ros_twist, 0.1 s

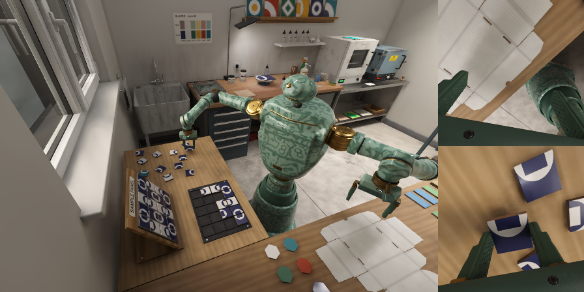R 371 -547 46, 0 0 -100, 74 -67 0, 49. L 345 425 230, 0 0 -100, 0 -100 0, 110. Base. Camera 1080 282 847, -63 -51 -59, -64 77 2

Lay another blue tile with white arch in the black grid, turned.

right_twist: {linear: {x: 0.095, y: 0.217, z: 0.012}, angular: {x: -0.02, y: -0.02, z: -0.72}}
right_gripper: {position: 0.039}
left_twist: {linear: {x: 0.000, y: 0.000, z: 0.000}, angular: {x: 0.00, y: 0.00, z: 0.00}}
left_gripper: {position: 0.110}
cmd_vel: {linear: {x: 0.000, y: 0.000}, angular: {z: 0.00}}
